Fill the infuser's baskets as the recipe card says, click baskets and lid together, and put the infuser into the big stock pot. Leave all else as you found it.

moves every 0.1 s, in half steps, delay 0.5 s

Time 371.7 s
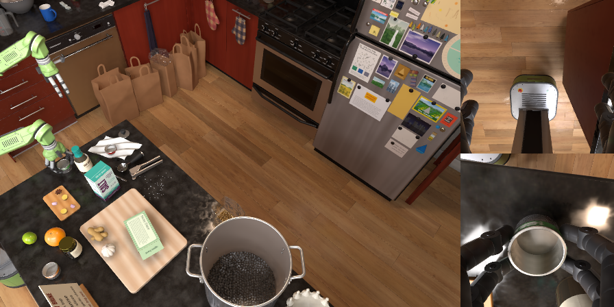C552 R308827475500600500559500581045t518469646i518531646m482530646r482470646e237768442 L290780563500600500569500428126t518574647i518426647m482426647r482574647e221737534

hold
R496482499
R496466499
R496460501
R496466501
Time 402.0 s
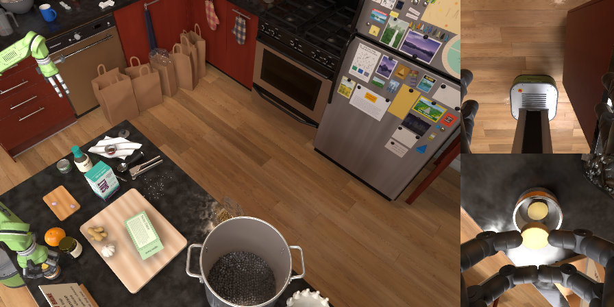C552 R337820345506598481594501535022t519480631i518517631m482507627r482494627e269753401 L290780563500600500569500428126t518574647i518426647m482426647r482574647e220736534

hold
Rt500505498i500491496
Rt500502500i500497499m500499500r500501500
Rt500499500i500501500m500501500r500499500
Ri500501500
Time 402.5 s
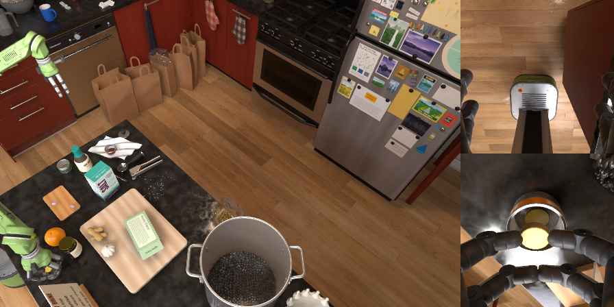C552 R337824345507598480594500535022t519480631i518517631m482507627r482494627e269755401 L290780563500600500569500428126t518574647i518426647m482426647r482574647e220736534

Rt500498499i500502500m500502500r500498500
Rt500498499i500502499m500503500r500497500
Rt500495500i500505499m500508501r500492501
Rt500494500i500507499m500514502r500485502
Rt500497500i500504499m500513502r500486502
Rt500501500i500502500m500509502r500490502
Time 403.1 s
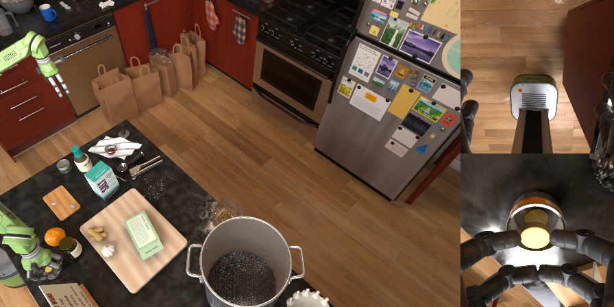C552 R337824345507598480594500535026t519478631i518520632m482508628r482492627e269755401 L290780563500600500569500428126t518574647i518426647m482426647r482574647e220736534

Rm500505501
hold
R496494501t500505500i500497500m500497500r500502500
R496470501i500498499m500498500r500502500
R497444503t500505498i500495497m500495498r500505498
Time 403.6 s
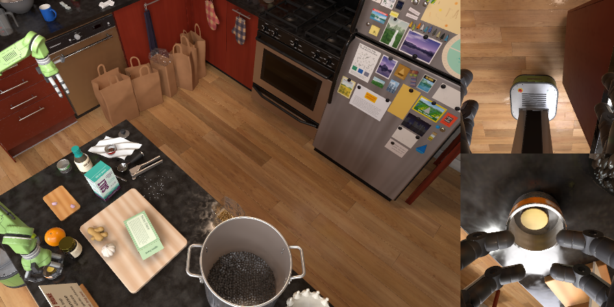C552 R337824345507598480594500535037t519473631i518525631m482522630r482477630e269755401 L290780563500600500569500428126t518574647i518426647m482426647r482574647e220736534

R493418512502498500500t500499500i500499500m500499500r500500501e496484507
R488408526502494500500t500500499i500497499m500497499r500503499e495488512
R480434559503486503500t500499501i500500501m500500501r500500501e481498530
R471470590506478507500t500501500i500498500m500498500r500502500
R467494605508474506500t500503499i500495499m500495499r500505499
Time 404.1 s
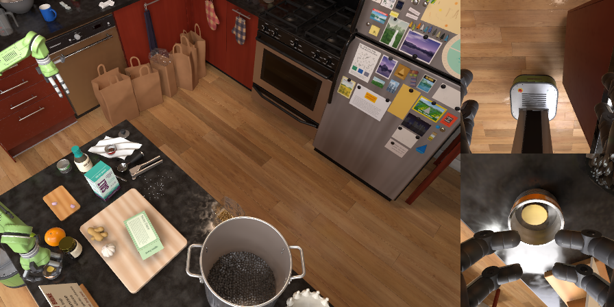C552 R337818345507598480594500535028t519479630i518523630m482522630r482478630e269753401 L290780563500600500569500428126t518574647i518426647m482426647r482574647e220736534

R467500609510474506500t500501501i500500501m500501501r500500501
R472508610510474508500i500501501
R480516610508474508500r500497501
R490524608508474508500
R498530608510474506500
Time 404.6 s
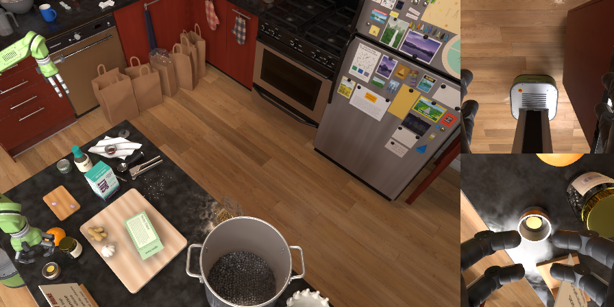C552 R332805363508598484588501548025t519479630i518520630m482519630r482481630e260755411 L290780563500600500569500428126t518574647i518426647m482426647r482574647e220736534

R508536607510474506500
R514542604510474506500
R517544603510474506500
R518542598507474504500
R514534581507480504500
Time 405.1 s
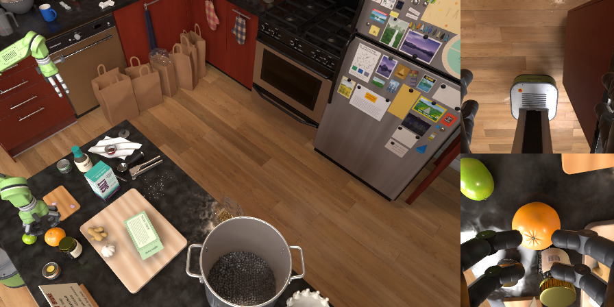C552 R328809392505600492573502568025t519479631i518521630m482521631r482479631e252759423 L290780563500600500569500428126t518574647i518426647m482426647r482574647e220736534

R508522558507486502500
R503510530504492499500
R498502509
hold
R496498499500500500500
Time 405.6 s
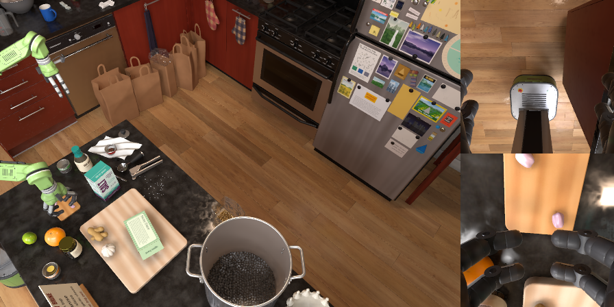C552 R332821418501600499556501583025t519479631i518521630m482521631r482479631e255761430 L290780563500600500569500428126t518574647i518426647m482426647r482574647e220736534

R498500499
R503506497496498493500
R509512494490496486500
R510520491487496481500
R512524491486494477500
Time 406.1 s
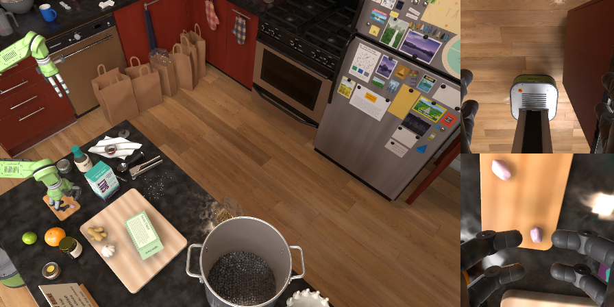C552 R333822422501600500553499585025t519479631i518521630m482521631r482479631e255762430 L290780563500600500569500428126t518574647i518426647m482426647r482574647e220736534

R508524492489496482500
R505522495493498489500
R501524498
R498522500
R496512501
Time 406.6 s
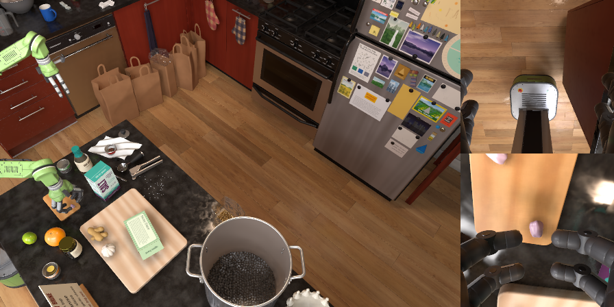C552 R336827420513599492550500586025t519479631i518521630m482521631r482479631e251767432 L290780563500600500569500428126t518574647i518426647m482426647r482574647e220736534

hold
Rt500499500
Rt500504500i500497500m500497500r500503500
Rt500506500i500495500m500495500r500505500
Rt500505500m500495500r500505500
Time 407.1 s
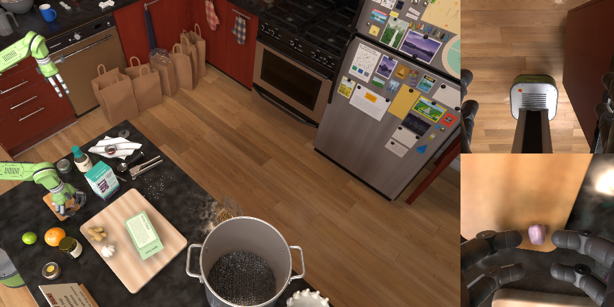C552 R338833419518598490549500587025t519480631i518521630m482521631r482479631e249769432 L290780563500600500569500428126t518574647i518426647m482426647r482574647e220736534

Rt500503500i500495500m500495500r500505500
Rt500502500i500495500m500495500r500505500
Rt500502500i500495500m500495500r500505500
Rt500503500i500495500m500495500r500505500
Rt500498500i500501500m500495500r500505500
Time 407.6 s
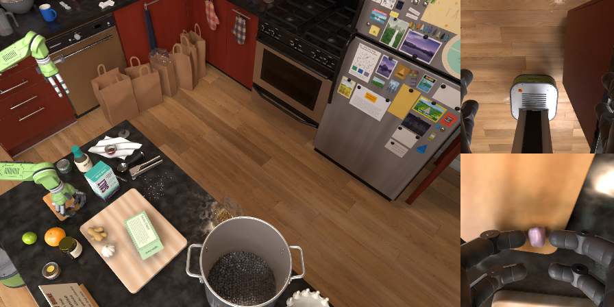C552 R337833420518598490549500587016t519485631i518517630m482517631r482483631e249769432 L290780563500600500569500428126t518574647i518426647m482426647r482574647e220736534

Ri500501500m500495500r500505500
Rm500495500r500505500
Rt500502499i500498499m500499499r500501499
Rt500505498i500494497m500496497r500503497
Ri500495498m500497497
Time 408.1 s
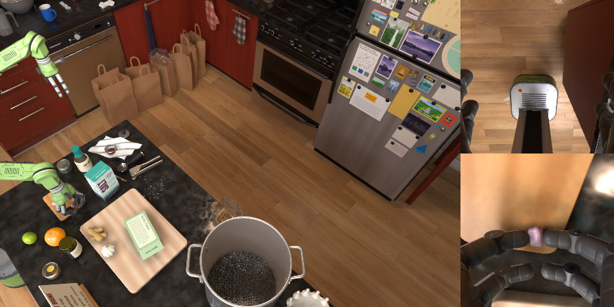C552 R337833420518598490549500587011t519486631i518513631m482510631r482490631e249769432 L290780563500600500569500428126t518574647i518426647m482426647r482574647e220736534

Rt500503499i500495498
Rr500503499
Rm500497499
hold
R498496500t500503499i500494498
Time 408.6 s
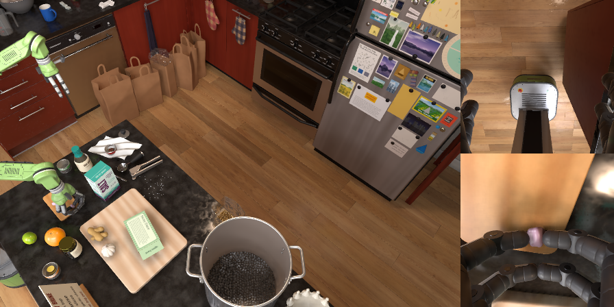C552 R337833420518598490549500587010t519486630i518513630m482506630r482493629e249769432 L290780563500600500569500428126t518574647i518426647m482426647r482574647e220736534

R498486500i500494497m500497498
R497472503r500504498
R490452517500494500500m500496498
R484432533500488500500
R475422549500484500500t499505498i500493497r500504498
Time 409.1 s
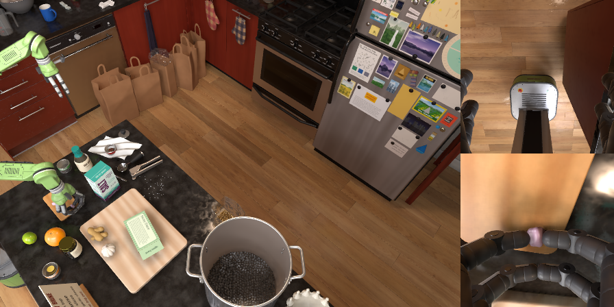C552 R337833420518598490549500587010t519486630i518512631m482506630r482493630e249769432 L290780563500600500569500428126t518574647i518426647m482426647r482574647e220736534

R470422563500482500500
R468422570500480500500t500504498e485488514
R467428572500478502500e485484514
R463444581500474502500e483482515
R460464588502472501500
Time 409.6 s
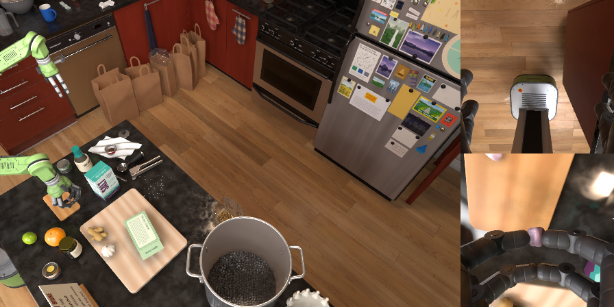C552 R335819426519598491543500590009t519487631i518512631m482506630r482494630e245766434 L290780563500600500569500428126t518574647i518426647m482426647r482574647e220736534

R457496591502472501500
R457524591500474502500
R460548586500476502500
R464560579502478501500
R467564572502480500500
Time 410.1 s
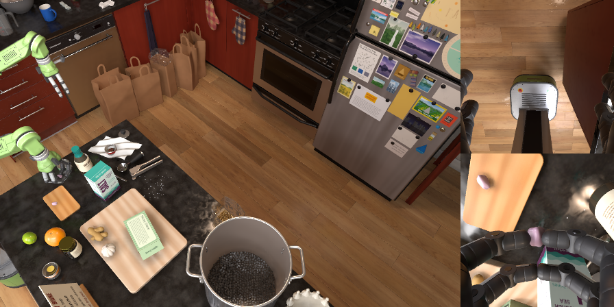C552 R325803447521598495522500597009t519487631i518512631m482506630r482494630e239763437 L290780563500600500569500428126t518574647i518426647m482426647r482574647e220736534

R470560563502482500500
R479550540502488500500
R488536517502494500500
R495520503
hold
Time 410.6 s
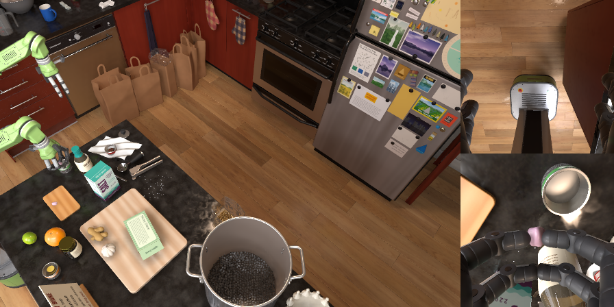C552 R316815469521598499501500600009t519487631i518512631m482506630r482494630e232767439 L290780563500600500569500428126t518574647i518426647m482426647r482574647e220736534

hold
hold
R495496497
R494496493t500503498i500495497
Rt500501499i500498499m500499499r500501499
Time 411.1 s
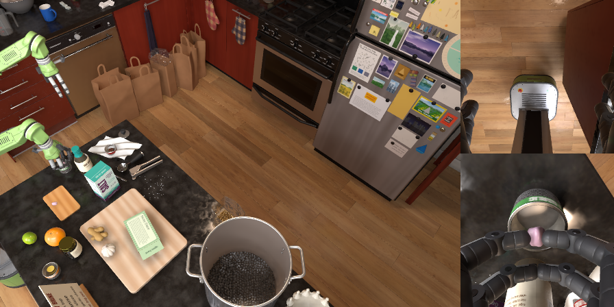C552 R313824475521598501495500600009t519487631i518512631m482506630r482494630e231770440 L290780563500600500569500428126t518574647i518426647m482426647r482574647e220736534

Rt500499500i500501500m500501500r500499500
Rt500499500
Rt500498500i500502500m500502500r500498500
Rt500497500i500503500m500503500r500497500
Rt500495500i500506500m500507500r500492500
R498498499t500495500m500511501r500490501
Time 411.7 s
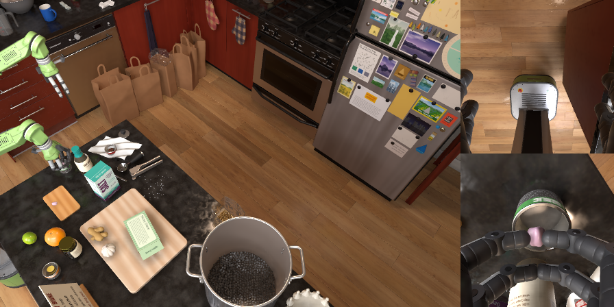C552 R313824474521598502495499600010t519486631i518512631m482506630r482493630e230770439 L290780563500600500569500428126t518574647i518426647m482426647r482574647e220736534

Rt500498500r500491501
Ri500502499
hold
hold
R498496499t500499500i500501500m500502500r500498500
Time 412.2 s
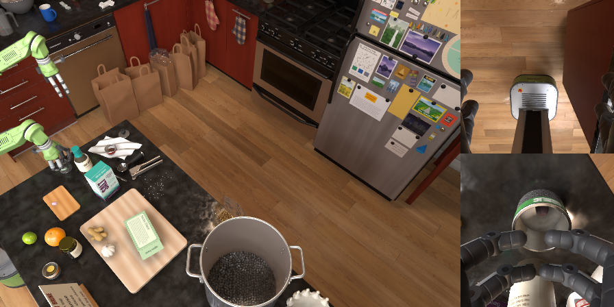C552 R313824474521598502495499600019t519482631i518517631m482512630r482488630e230770439 L290780563500600500569500428126t518574647i518426647m482426647r482574647e220736534

R498486490t500498500i500501500
R496476476499498502500i500501500
R495482448500496506500
R496494419499494511500
R495502404499492513500
R497502404497492513500
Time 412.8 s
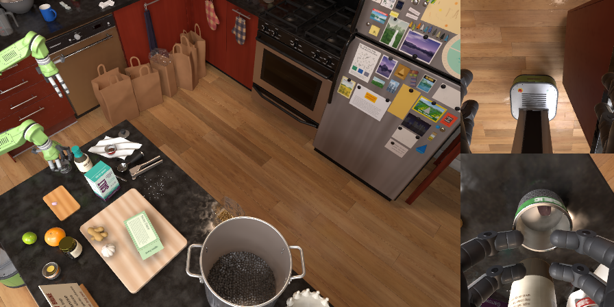C552 R313823473521598501495500600024t519480631i518520630m482520631r482480631e230769439 L290780563500600500569500428126t518574647i518426647m482426647r482574647e220736534

R497504404497492511500
R497502404497494511500
R495502406497494511500
R494502411497494511500
R494502427498494509500
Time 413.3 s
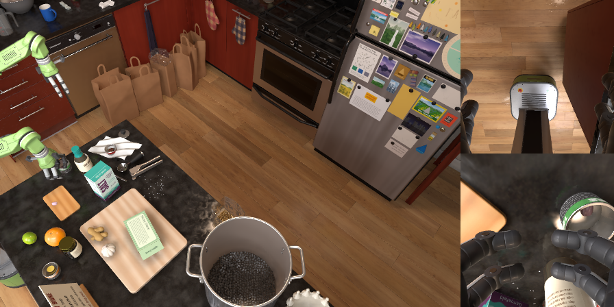C552 R312821455513599502490499599026t519479631i518521631m482521631r482479631e230768436 L290780563500600500569500428126t518574647i518426647m482426647r482574647e220736534

R496500450498496507500
R496500474
R498498492
hold
hold
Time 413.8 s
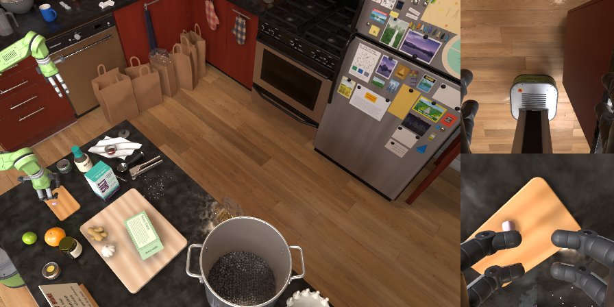C552 R312822430502600501484499599026t519479631i518521631m482521631r482479631e234768433 L290780563500600500569500428126t518574647i518426647m482426647r482574647e220736534

R509514504500494498500
R520530505500488498500
R522536505500488500500
R516534504500490500500
R507530502
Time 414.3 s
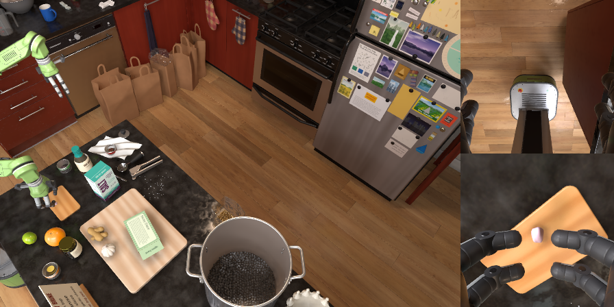C552 R312822425500600500482500598026t519479631i518521631m482521631r482479631e235767433 L290780563500600500569500428126t518574647i518426647m482426647r482574647e220736534

R499524502
R494514501
R496504501500500498500
hold
Rt500504500i500497500m500497500r500503500
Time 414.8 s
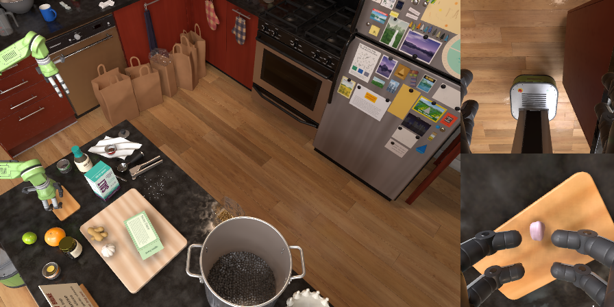C552 R316831426499600500474500596026t519479631i518521631m482521631r482479631e240770433 L290780563500600500569500428126t518574647i518426647m482426647r482574647e220736534

Rt500506500i500495500m500495500r500505500
Rm500494500r500505500
Rt500504500i500495500m500495500r500505500
Ri500495500m500495500r500505500
Rt500503500i500495500m500495500r500505500
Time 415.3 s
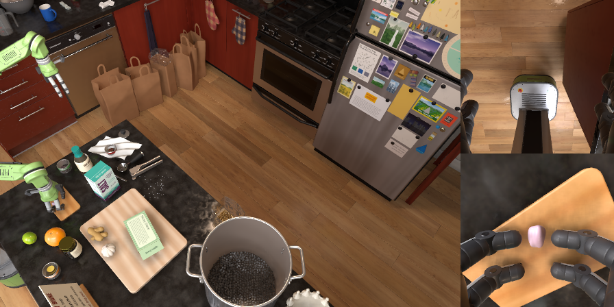C552 R316834426500600500473500596026t519479631i518521631m482521631r482479631e239771433 L290780563500600500569500428126t518574647i518426647m482426647r482574647e220736534

Rt500503500i500495500m500495500r500505500
Rt500498500i500500499m500494500r500505500
Ri500501499m500494499r500505499
Rm500494499r500506499
Rt500503499i500497499m500499499r500502499
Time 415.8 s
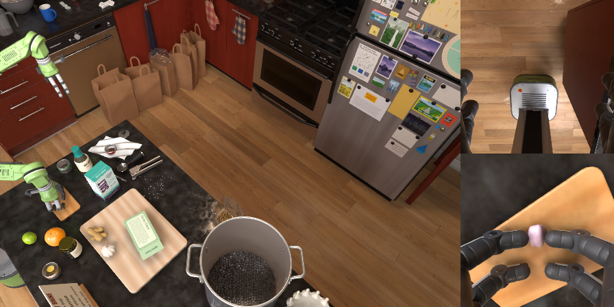C552 R317834426500600500473500596012t519486631i518514631m482513631r482486631e239771433 L290780563500600500569500428126t518574647i518426647m482426647r482574647e220736534

Rt500505498i500493498m500497498r500504498
Rt500507497i500490496m500493495r500507495
Ri500490495
Rt500507497i500490495m500493496r500507496
Rm500493496
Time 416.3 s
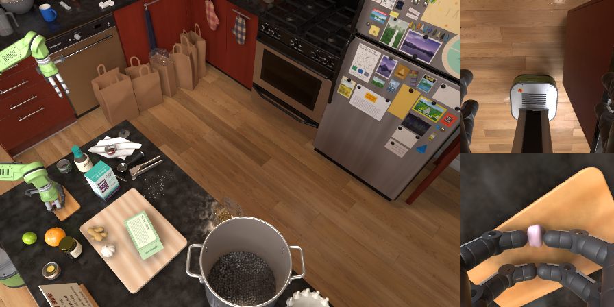C552 R317834426500600500474500596014t519484631i518514630m482506631r482493631e239771433 L290780563500600500569500428126t518574647i518426647m482426647r482574647e220736534

hold
Rt500506497i500489494
hold
R496496499
R496488499
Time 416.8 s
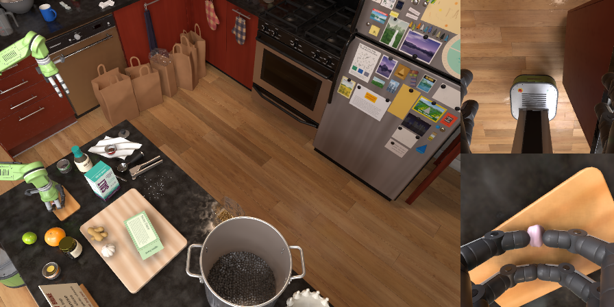C552 R317834426500600500474500596010t519487630i518513631m482506630r482494629e239771433 L290780563500600500569500428126t518574647i518426647m482426647r482574647e220736534

R497478505
R498466525
R494462549e499496511
R492470574
R490482593
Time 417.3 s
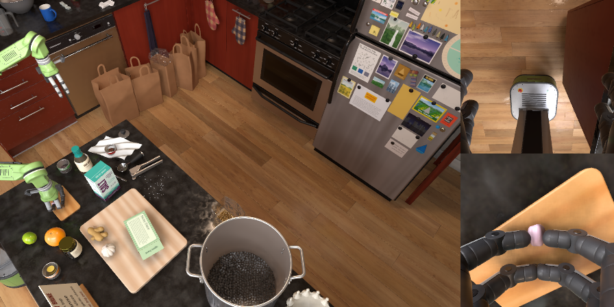C552 R316833426500600500473500596010t519487630i518513631m482506630r482494630e239771433 L290780563500600500569500428126t518574647i518426647m482426647r482574647e220736534

R490486601
R491488603
R490488601
R490486599
R489488596
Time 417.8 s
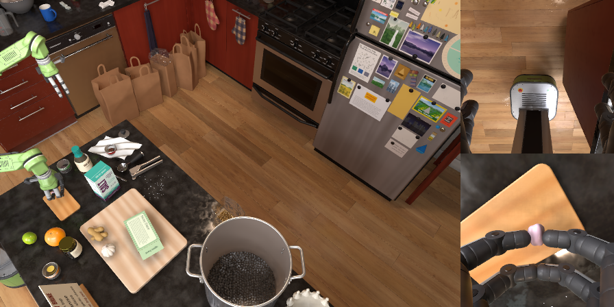C552 R315825441501600499474501596009t519487630i518513631m482506630r482494630e238769436 L290780563500600500569500428126t518574647i518426647m482426647r482574647e220736534

R491490587t500505498i500489493
R494504557
R496518526
R497516505
hold
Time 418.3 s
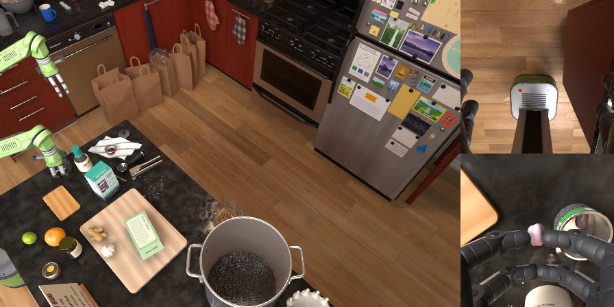C552 R313823468500600499474501596009t519487630i518513631m482506630r482494630e240766442 L290780563500600500569500428126t518574647i518426647m482426647r482574647e221736534

R498498499
R496498501502500500500
R497498503
R498498509
R497496513t500504498i500492496m500495497r500505497
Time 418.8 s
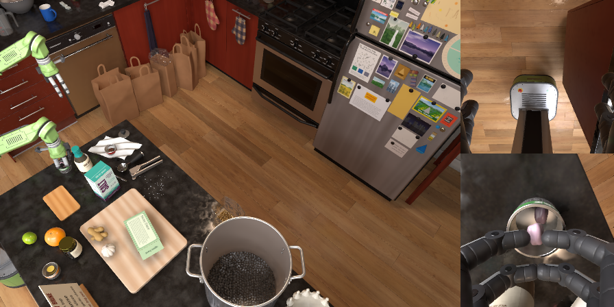C552 R312825476500600499474501596009t519487631i518512631m482506630r482494630e242766444 L290780563500600500569500428126t518574647i518426647m482426647r482574647e220736534

R496496509t500501499i500497498m500498499r500502499
Rt500499500i500501500m500501500r500499500
R496498501t500498500
Rt500498500i500503500m500502500r500498500
Rt500495500i500506500m500509500r500492500
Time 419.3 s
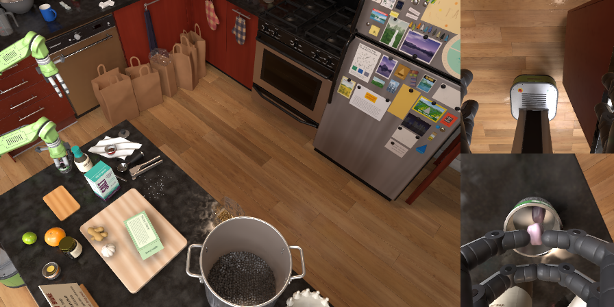C552 R312825478500600500474500596009t519487631i518512631m482506630r482494630e242766444 L290780563500600500569500428126t518574647i518426647m482426647r482574647e220736534

Rt500494499i500507500m500512500r500489500
Rt500497500i500505500r500490501
Rm500506501
hold
Rt499500500
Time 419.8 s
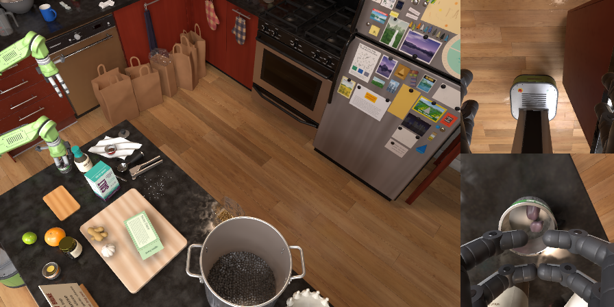C552 R312825478500600500474500596015t519484631i518515631m482509630r482491630e242766445 L290780563500600500569500428126t518574647i518426647m482426647r482574647e220736534

hold
R498496500
R498484500
R498474500
R496480499
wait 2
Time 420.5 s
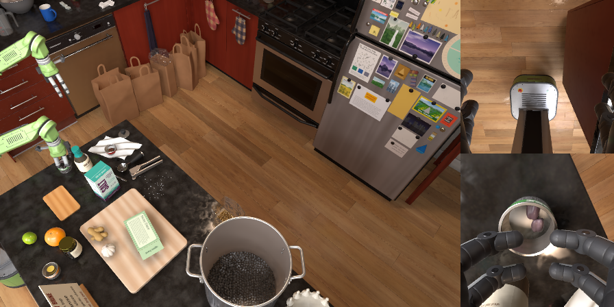C552 R312825478500600500474500596023t518480631i518519631m482519631r482481631e242766445 L290780563500600500569500428126t518574647i518426647m482426647r482574647e220736534

hold
Rt500498502i500502502m500502502r500498502
Rt500487510i500513511m500514511r500486511
Rt500471516i500533517m500533517r500467517
Rt500455513i500542514m500542514r500458514
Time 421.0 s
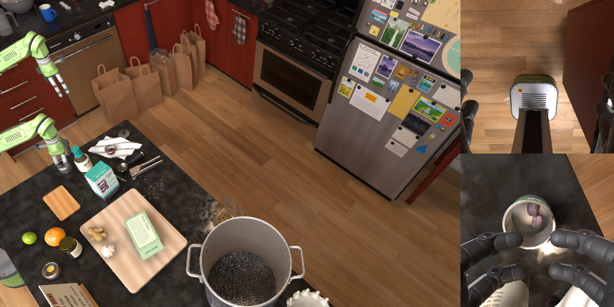C552 R312821478500600500474500596023t518480631i518520631m482519631r482481631e242765445 L290780563500600500569500428126t518574647i518426647m482426647r482574647e220736534

Rt501461505i500537505m500536505r500464505
Rt501475499i500525499m500525499r500475499
hold
Rt500497499
hold
R497496486t500510500i500494500m500494500r500506500
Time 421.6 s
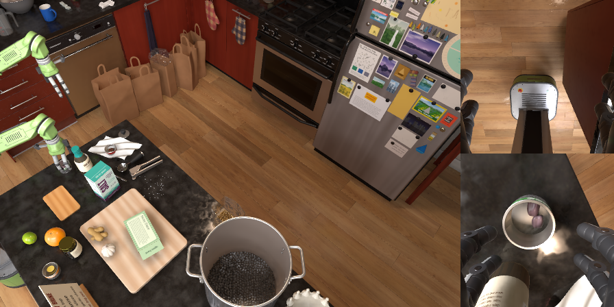C552 R312821478500600500474500596109t518436648i518561649m482561649r482439649e242765445 L290780563500600500569500428126t518574647i518426647m482426647r482574647e220736534

R497490464500498500500t500514500i500488500m500488500r500512500
R494484435i500489500m500489500r500511500
R492478411500496500500t500507499i500490499m500490499r500510499
R495476396498494500500t500505500i500489500m500490500r500511500
R498476393t500504500i500489500m500489500r500511500
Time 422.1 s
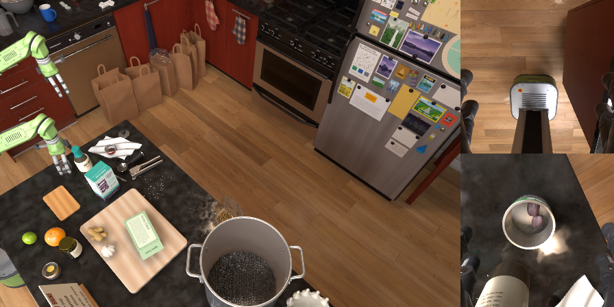C552 R312821477500600500474500596126t519429647i518572647m482572647r482428647e242765444 L290780563500600500569500428126t518574647i518426647m482426647r482574647e220736534

R502478394498496500500t500505500i500488500m500488500r500512500
R506480393498494500500t500506500i500489500m500489500r500511500
R508482393498494500500t500507500i500489500m500489500r500511500
R508482393498496499500t500508500i500495500m500495500r500505500
R508480393498496499500t500509500i500495500m500495500r500505500
